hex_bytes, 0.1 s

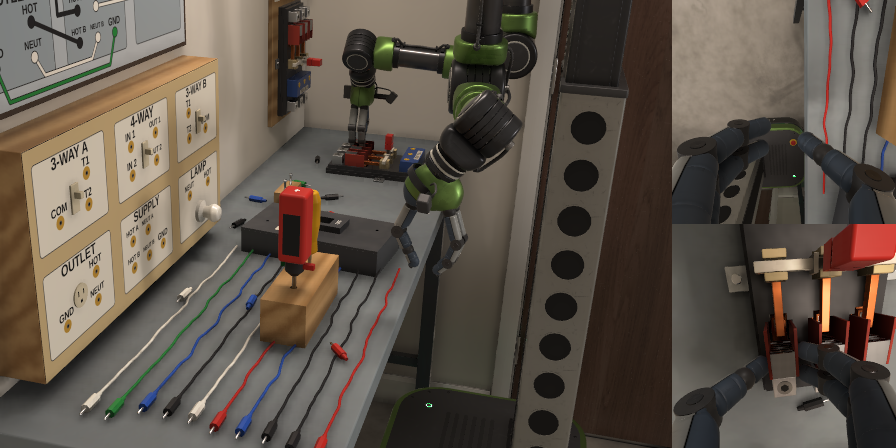R 79 589 1990, -2 100 -9, -23 -9 -97, 23, tips 0 -21 146, 12 19 146, -12 19 146. L 161 540 1190, -1 100 -5, -93 1 38, 25, tips 0 21 146, 12 -20 147, -12 -21 147. Base. Camera 1492, 1 38 93, 100 -4 0

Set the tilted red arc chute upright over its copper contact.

801802809800800800C9F8007F380080081A80080081A800800800800800800800CCB800800800800800800800800800800800800
